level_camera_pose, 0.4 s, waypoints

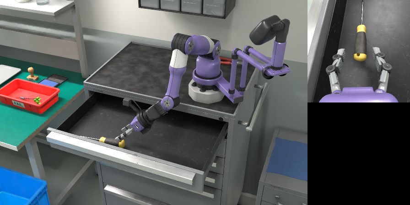R -155 901 1122, -74 66 13, 27 12 95, 56. Camera 963, -2 56 83, 100 4 0
R461725531426566513527512595056

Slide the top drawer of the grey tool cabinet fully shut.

R463709519430571509532520593016
